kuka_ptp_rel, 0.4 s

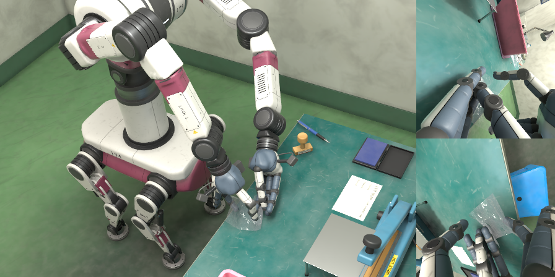R joints 137 10 -2 100 -35 -1 -140, 650 -314 43, 38 -1 -92, -89 27 -37, 64, tips 0 -42 145, 23 99 132, 0 40 147, -23 102 129. L joints 87 -10 72 46 -33 -11 89, 682 -274 51, 32 -83 -46, -30 -54 78, 0, tips 0 -20 143, 23 -9 155, 0 -34 158, -23 -9 155. Torso joints 145. Camera 1226 -1113 1268, -46 56 -69, 83 54 -12

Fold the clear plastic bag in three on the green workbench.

R: GRIP(46.4)
R: SET_middle({middle_x 0.0, middle_y 1.2, middle_z -0.7})
L: PTP_REL {A1 0.03, A2 0.02, A3 -0.05, A4 0.06, A5 0.01, A6 0.05, A7 0.04}
L: SET_thumb({thumb_x 0.0, thumb_y 0.4, thumb_z 0.4})
L: SET_middle({middle_x 0.0, middle_y -0.9, middle_z 1.0})
